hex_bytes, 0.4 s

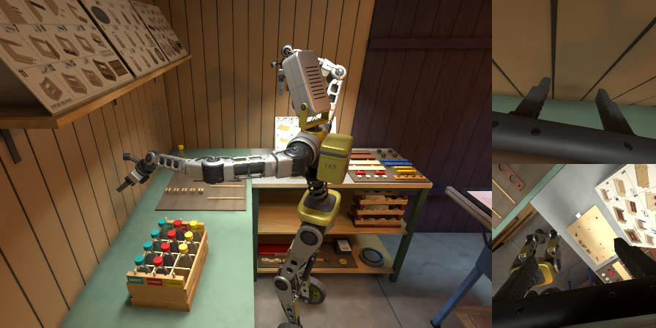R 216 320 1538, 0 100 0, 45 0 89, 110. L -527 608 1006, -76 64 10, 13 0 99, 66. Base. Camera 826, 0 45 89, 100 0 0

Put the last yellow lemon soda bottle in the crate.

80080080080080080000080080080080080080066D8008004D3
